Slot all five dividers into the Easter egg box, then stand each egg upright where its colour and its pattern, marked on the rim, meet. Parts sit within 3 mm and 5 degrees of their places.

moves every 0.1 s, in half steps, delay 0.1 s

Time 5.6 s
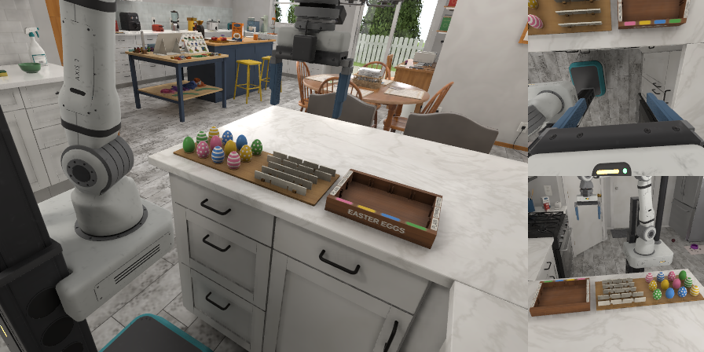C529 R521540384500600500587500450110e428482399

hold
B499500497
B496500489
B493500476
B489500460
R500500497 B485501444
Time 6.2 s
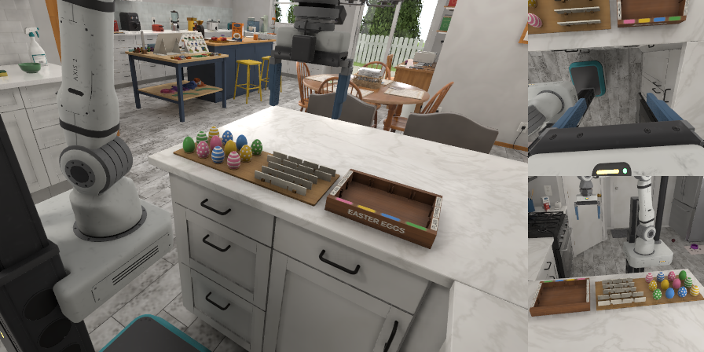C529 R519540378500600500585500447110e427482396

B482501430
R499500496 B478501418
B476501406
B475502396
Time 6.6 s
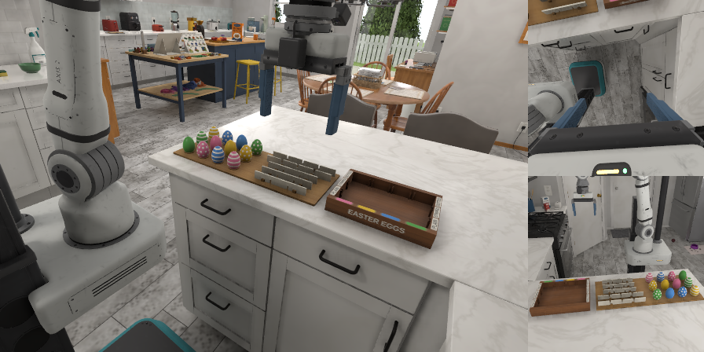C529 R513540358500600500577500437110e423482385

B474502388
R502500499500502500500 B473503381
B473504379
R494498499 B475504381
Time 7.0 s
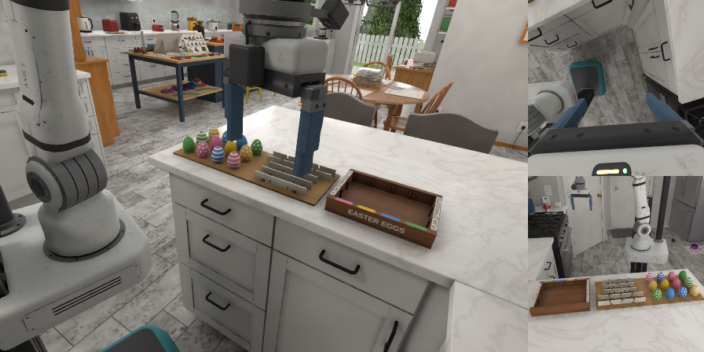C529 R497540326500600500562500421110e415482372

B476505384
B476508394
B478507408
B483505421
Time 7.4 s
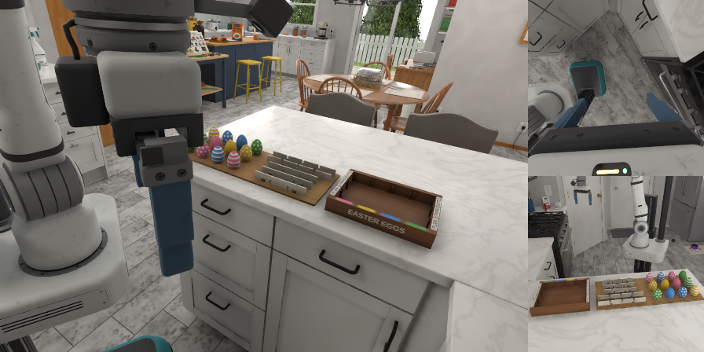C529 R472539296501600500540500408110e407482360

R515508496 B484508438
R497498505500498500500 B487510457
R495494509 B492508471
B496509481
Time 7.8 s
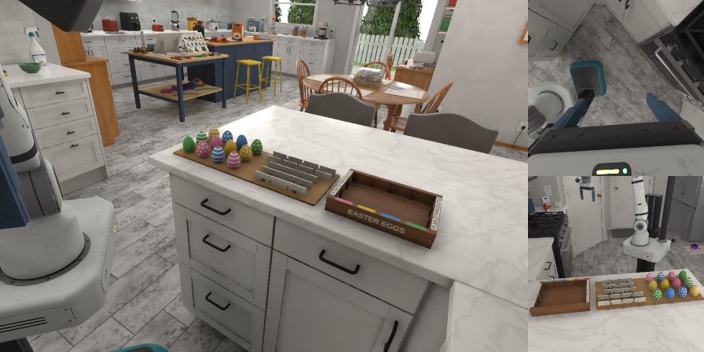C529 R455539280501600500526500404110e401482354

R503502500 B501510490
B510510486
R506500501 B519510475
R507502499 B529509459
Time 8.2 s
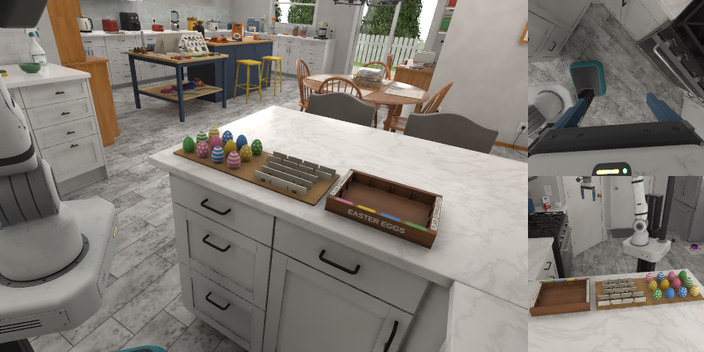C529 R459540279501600500526500403110e404482355

B537507442
R497500500 B544505425
B550503412
B554501403
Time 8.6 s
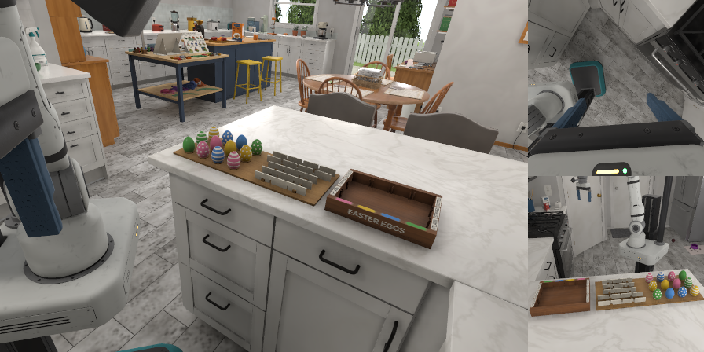C529 R467540278501600500520500402110e420482357

R502500499 B556500398
B557498397
B556496398
B552495402
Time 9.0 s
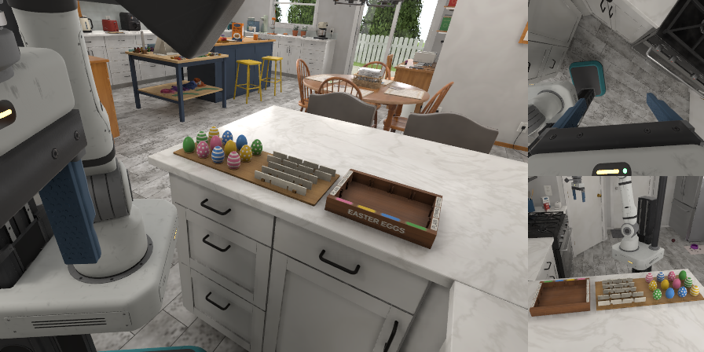C529 R475540269500600500503500400110e439482356

B546495414
B539493429
B530493443
R500500500 B519493457
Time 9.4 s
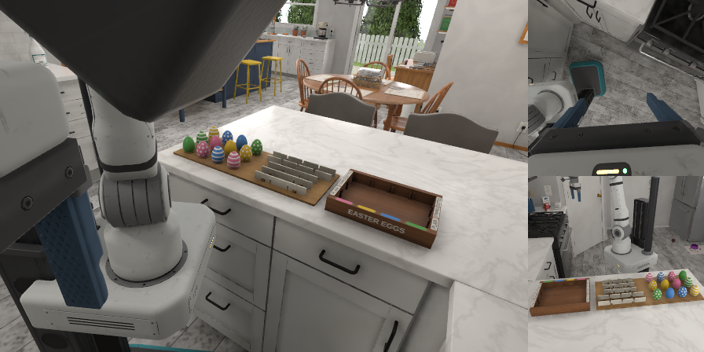C529 R476540263500600500489500401110e453482353

hold
R500500500
R500500500
hold
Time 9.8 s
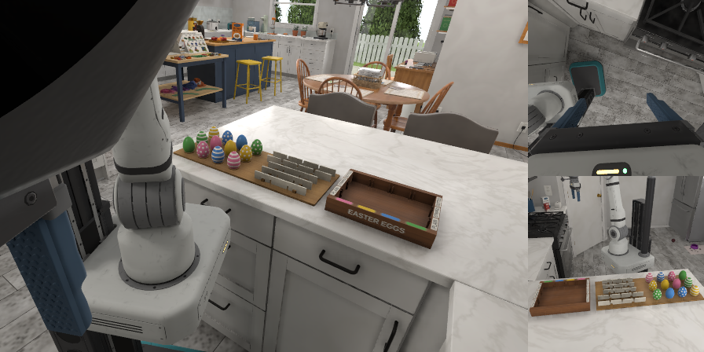C529 R473540261500600500484500401110e454482352

hold
hold
R500500500
hold
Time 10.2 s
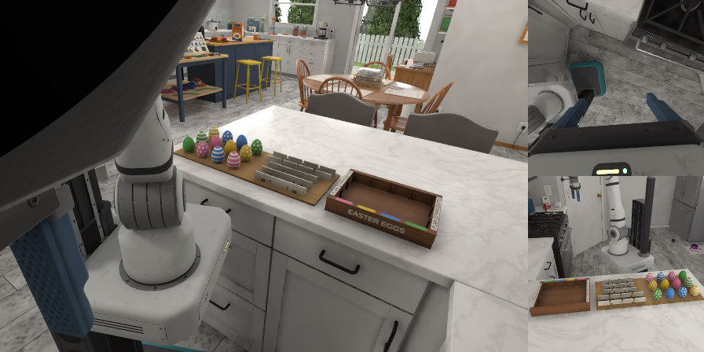C529 R474540261500600500483500401110e455482352

hold
R513500510500500500460 B500500500
R526502522500502500460
R548504538500504500460
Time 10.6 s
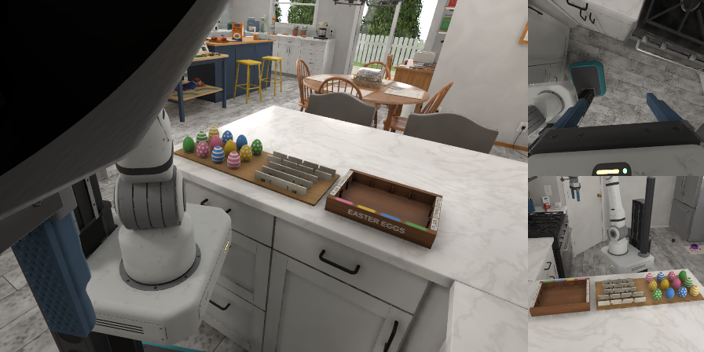C529 R477540263500600500483500401108e456482354

R559504552500504500460
R571504566500504500460
R585506575500504500460
R589508579500506500460
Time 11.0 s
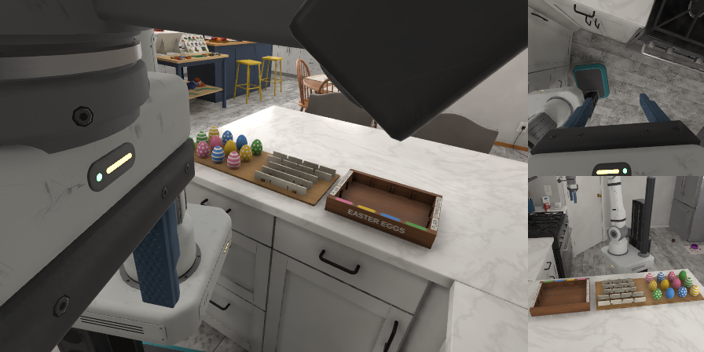C529 R489541273500600500480500402076e455481362

R585508580502506499460
R582508583502506499460
R583510584502506499466
R580510587502506499500
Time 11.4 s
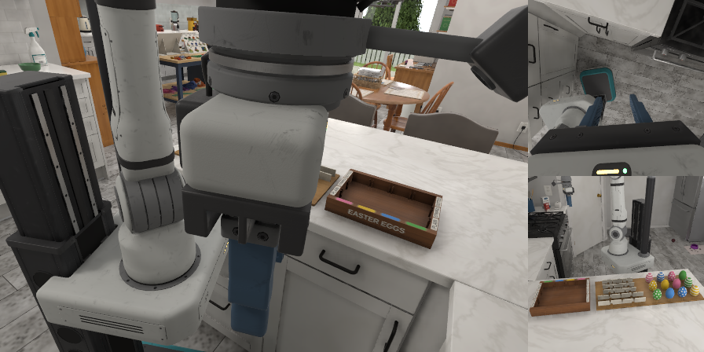C529 R506543290500600500476500403040e453481368

R579512588502506499500
R575512591500506497500
R572514593500506497500
R563516598502506499500
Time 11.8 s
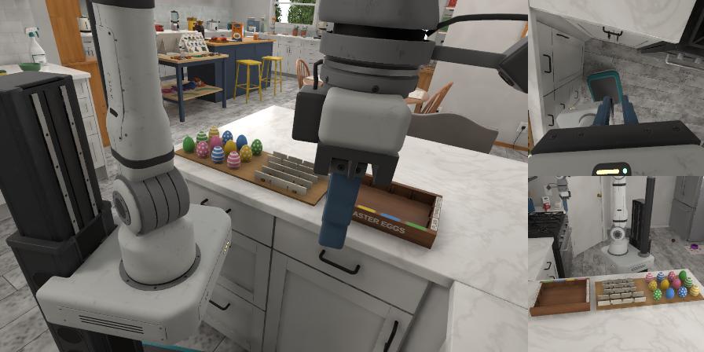C529 R523546311500600499471499404020e450481370

R559518602502506499500
R553520604502506499500
R547520607502506499500
R543524608502506499500
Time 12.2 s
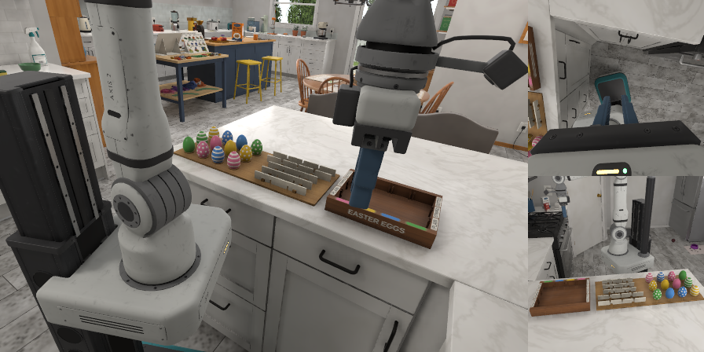C529 R534550332500600499467500405020e449481370

R538524609502506499500
R532526611502506499500
R531528612502506499500
R528530612503506500500
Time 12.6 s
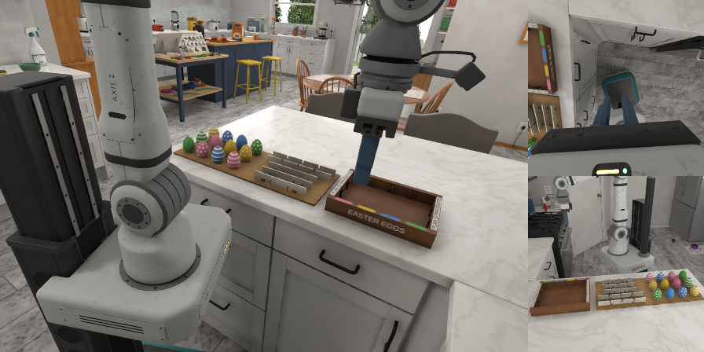C529 R540554352500600499464499407020e450481369

R525530612503506500500
R521530613500506500500
R517532614502506499500
R512532615502506499500
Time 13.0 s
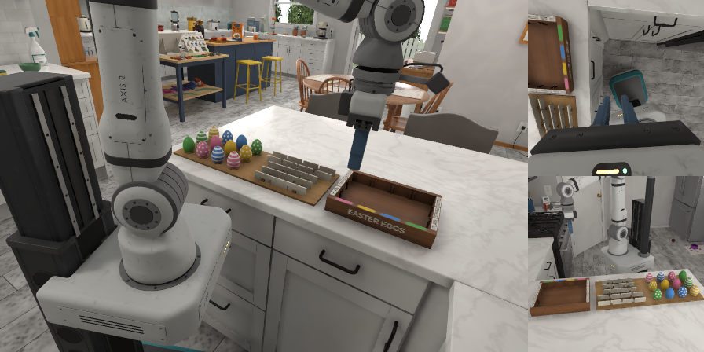C529 R545562378500600499459499409020e455481369

R511532613502506499500
R507532614
R507532614503504500500
R504532614503506500500
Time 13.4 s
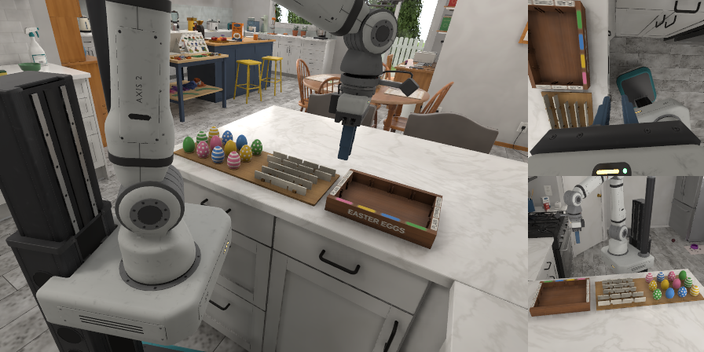C529 R546567398500600499457499410020e462482372

R502532615
R499532615502504499500
R499532615502504499500
R497532615501504502500
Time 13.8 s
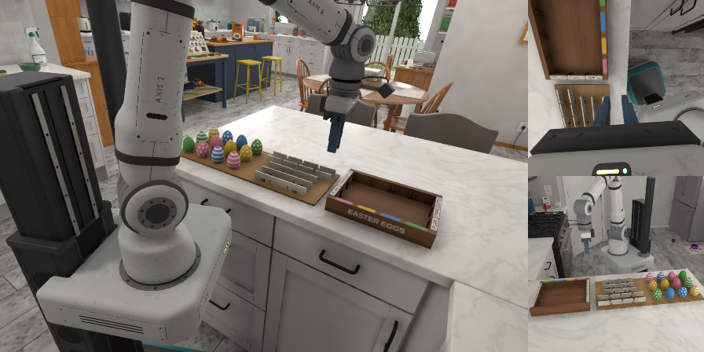C529 R546574421501600499453500411020e470483380

R495532616501504502500
R495532616503504500500
R494532614502504499500
R494532614502504499500
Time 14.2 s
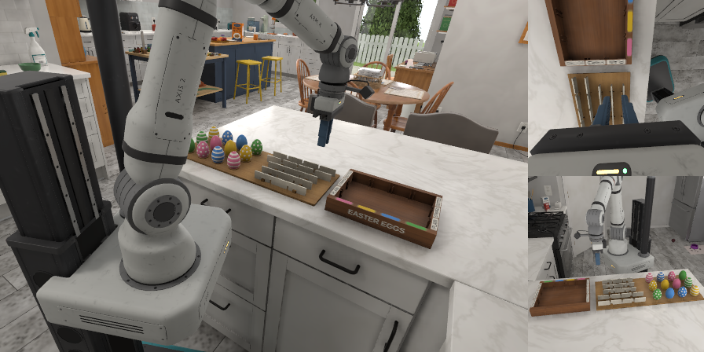C529 R544581448500600499451500413020e479487392

R495534616502504499500
R495538613503504500500
R495542606501504502500
R496546589
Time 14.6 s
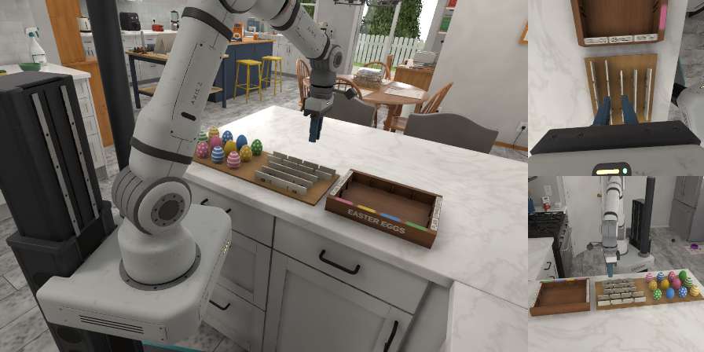C529 R543587468500600500448500414020e485494406

R497546568502502499500
R498540538502502499500
R500528516
R503516503
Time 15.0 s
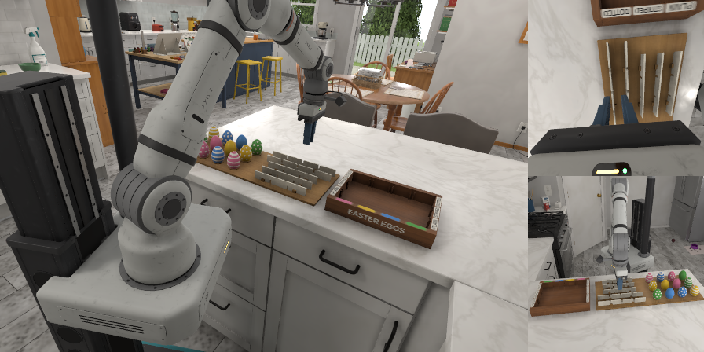C529 R542596480500600499447500415020e488499414

hold
hold
hold
hold
R498518504
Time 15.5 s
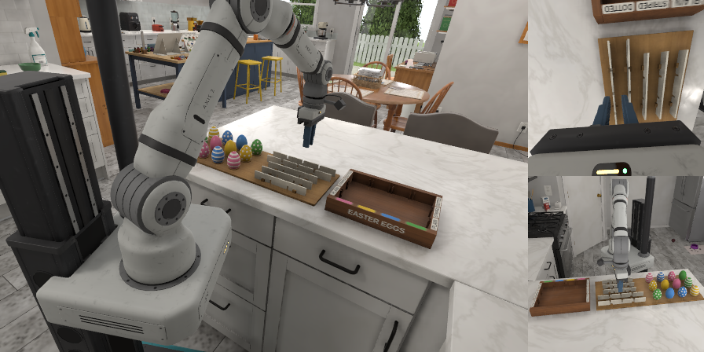C529 R542597480500600500447500415020e489500414

R495538509
R493560514500502500500
R494570515
R496568511
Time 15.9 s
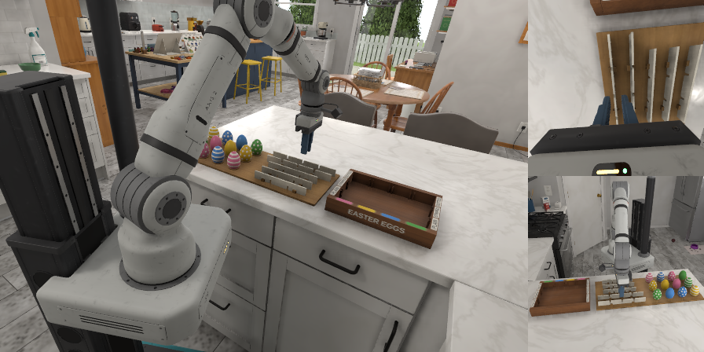C529 R541608482500600500446500416020e491503418

R498556507
R498536504
R498520501
hold
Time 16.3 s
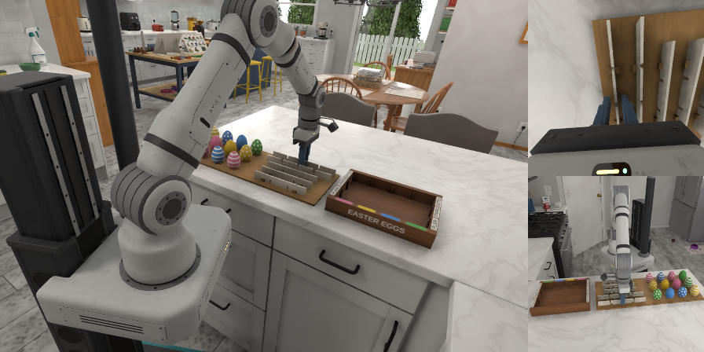C529 R541617483500600500446500416020e493507422

hold
R500500500
R500500500500502500480
hold
hold
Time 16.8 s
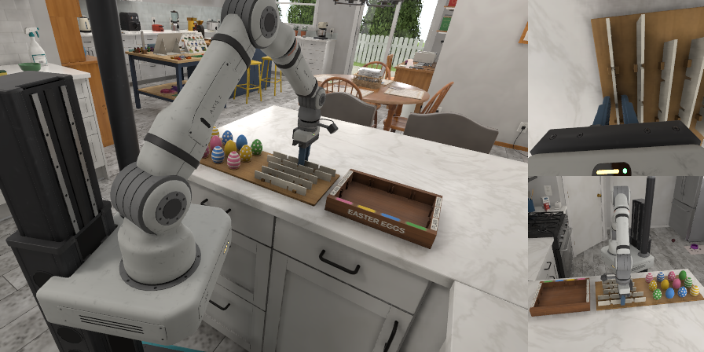C529 R541617483500600500446500416011e493507422

hold
hold
hold
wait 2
R500484500
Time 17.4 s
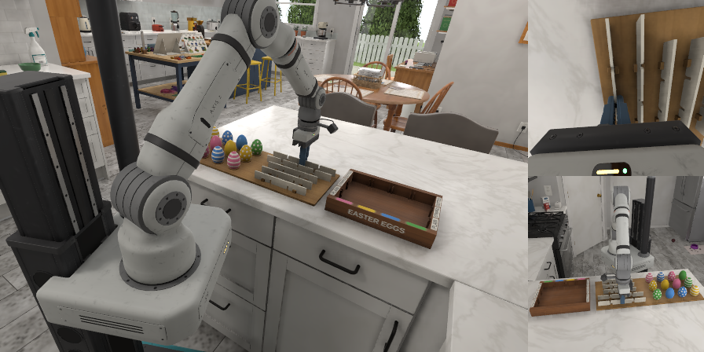C529 R541617483500600500446500416003e493507422

R502466499
R503446497
R508440491501500502500
R528452471
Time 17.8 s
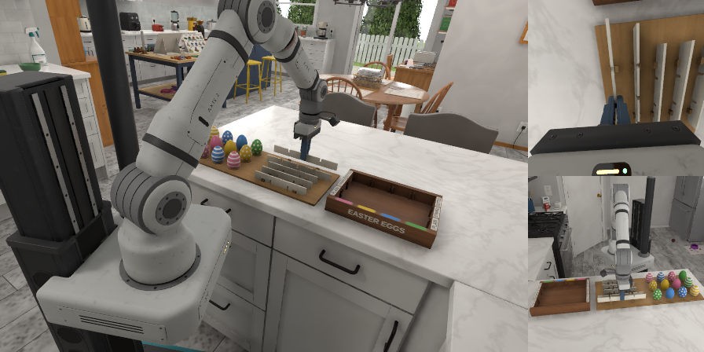C529 R542608483500600500446500416003e491503418

R551470452
R570488434501500502500
R578496428501500502500
R579500424501500502500
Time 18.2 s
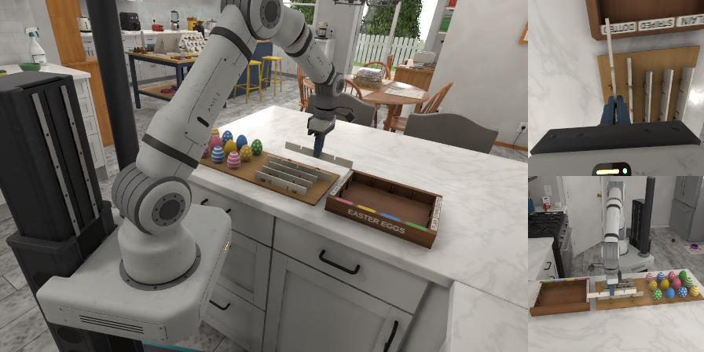C529 R556604469499600502446501416003e496502412

R578500425501500502500
R578502425501500502500
R579502424500500503500
R581502425500500503500
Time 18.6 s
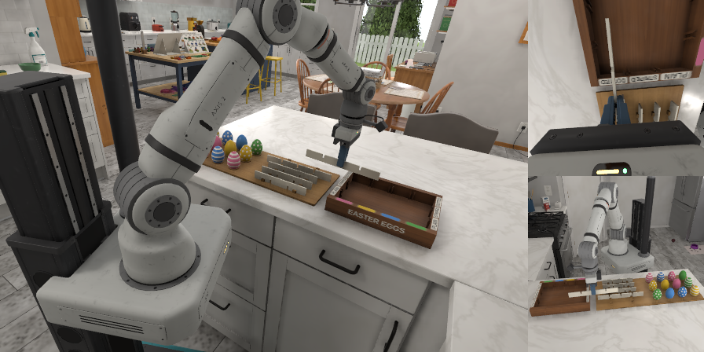C529 R573604453496600502446500416003e504504405

R579500426501500502500
R576500426
R573500429501500502500
R565500438
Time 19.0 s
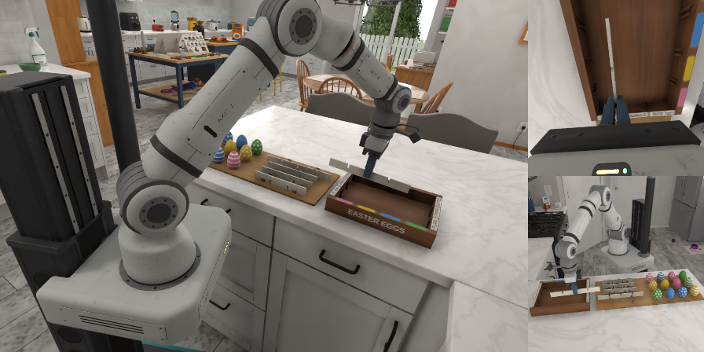C529 R586604440495600504446500416003e513508400

R553500451
R536500465500500500500
R522500479
R511500491
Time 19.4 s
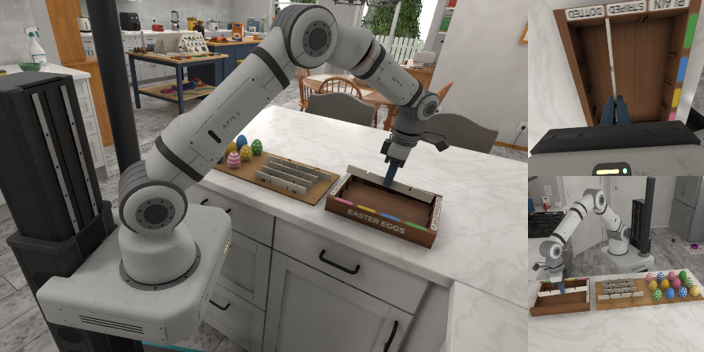C529 R595604432495600504446500416003e518511396

R503500497
hold
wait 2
R501496502
R503496503
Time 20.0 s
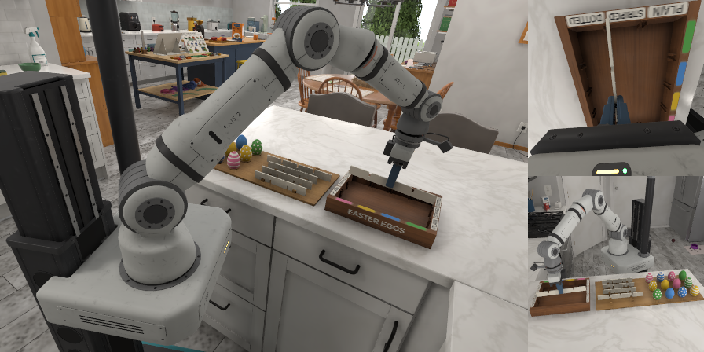C529 R596604432495600504446500416003e518512396

R504500502
R501506502
R500512500
R500518500
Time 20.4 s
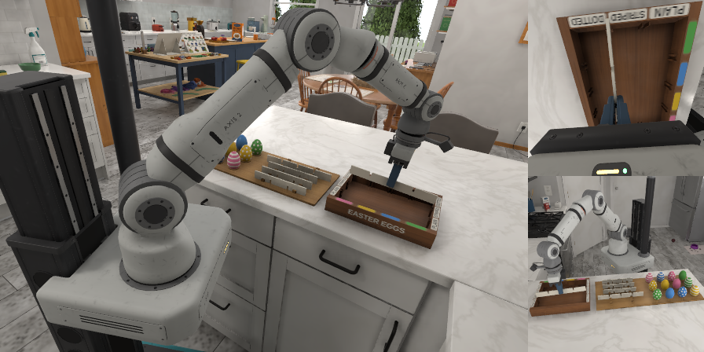C529 R596605432495600504446500416003e519512397

R502516499
R503510497499500498500
R502508499498498494500
R500514500495498491500
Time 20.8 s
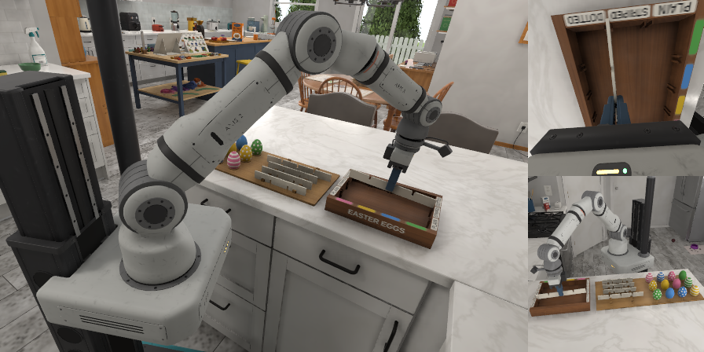C529 R596608432495600503446500416003e520513397

R498522501495500494500
R498526501496500495500
R500528500499500498500
R499524498
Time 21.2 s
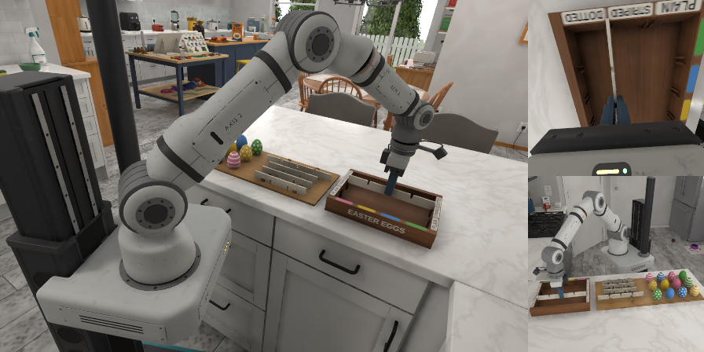C529 R596612432500600500447500415003e520513398

R500520500
R500512500
R498506501
R500504500500500500516
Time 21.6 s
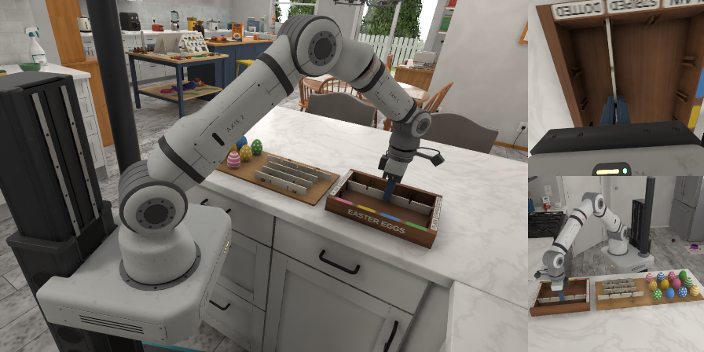C529 R596616432500600500446500416003e521515399

R500502500
hold
hold
hold
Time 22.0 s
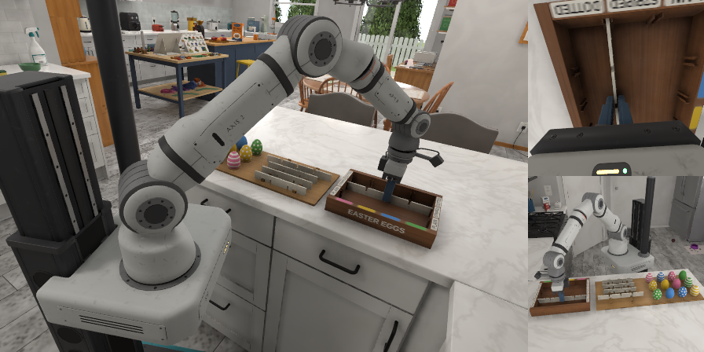C529 R596617432500600500446500416017e521515399

hold
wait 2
R500478500
R497456503
R486444509
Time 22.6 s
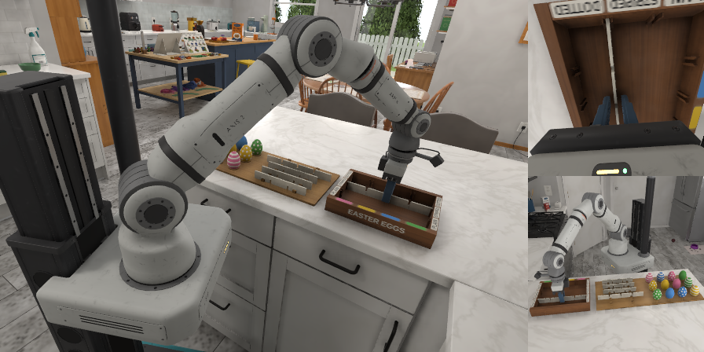C529 R597614432499600500446500416019e519513398

R470450520
R444470539
R420490554
R406504562
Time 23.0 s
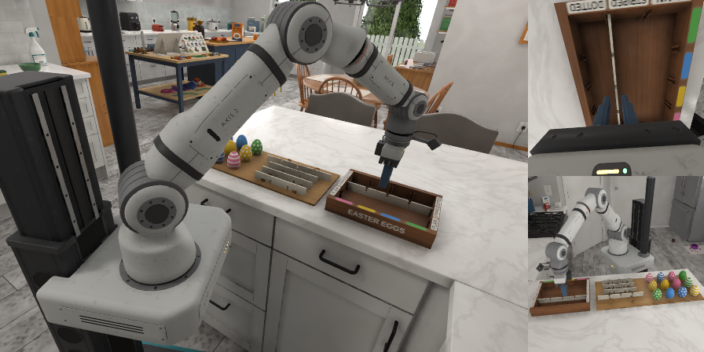C529 R588606438500600500446500416019e511507400

R404504566
R403506568500500500500
R403506568
R402506566
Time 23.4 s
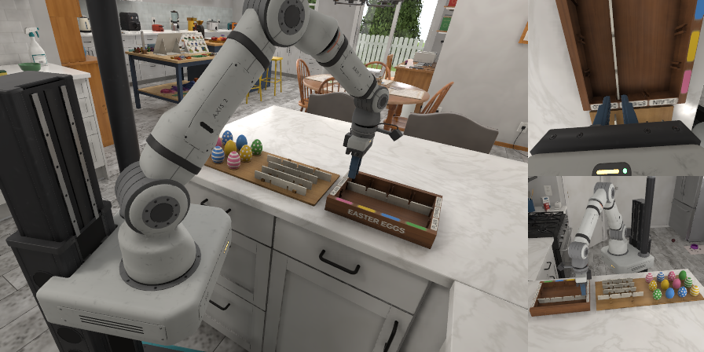C529 R566607453500600500446500416019e501502405

R404506566
R404506566
R407506564
R417504556
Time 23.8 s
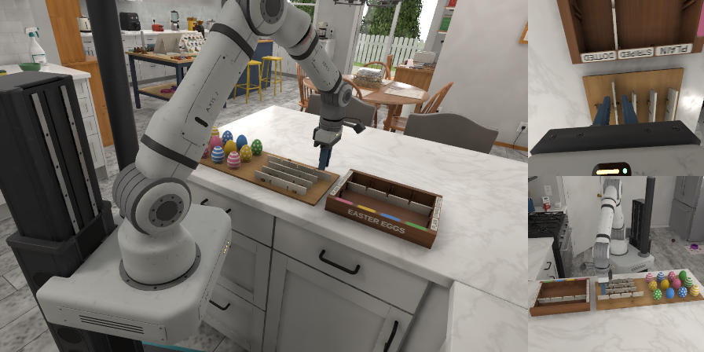C529 R549608465500600500446500416019e492499410

R432504546
R454502533
R471502521
R486500509
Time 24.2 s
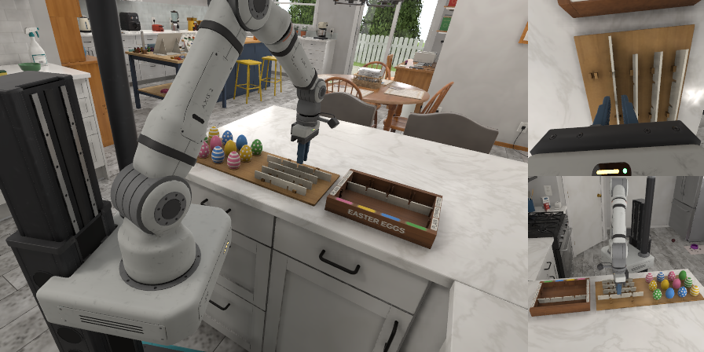C529 R536609474500600500446500416019e487499413

hold
R500500500
hold
hold
R500512500
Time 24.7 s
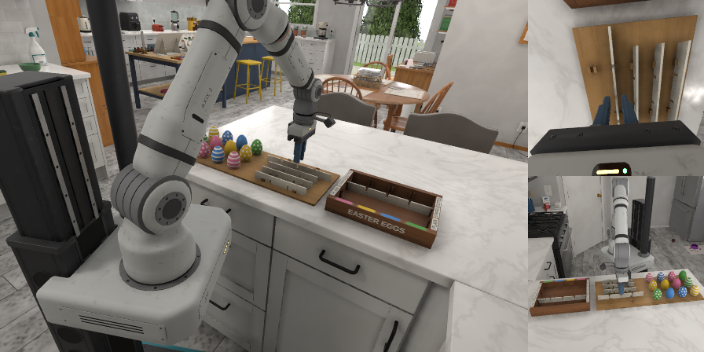C529 R535609474500600500446500416019e487499413

R499526498
R499532498
R500530500
R500522500
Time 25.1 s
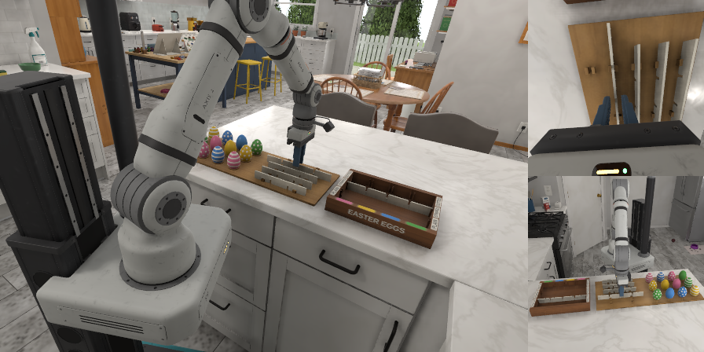C529 R535615474500600500446500416019e489500415

R500514500
R500506500
hold
hold
